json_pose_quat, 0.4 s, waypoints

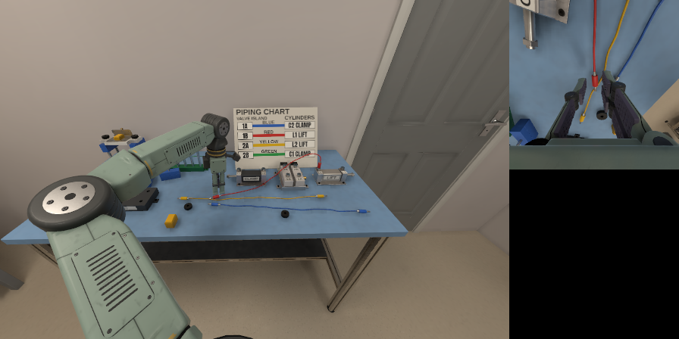R 772 -34 55, 0 9 -100, -100 -5 0, 26. Base. Camera 241 -25 488, 79 -24 -57, -29 -96 0
{"arm": {"position": [0.772, -0.034, 0.055], "rotation": [0.031, -0.724, 0.689, 0.032], "gripper": 0.026}, "base": [0.000, 0.000, 0.000]}

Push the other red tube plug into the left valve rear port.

{"arm": {"position": [0.771, -0.035, 0.030], "rotation": [0.030, -0.741, 0.670, 0.033], "gripper": 0.018}}
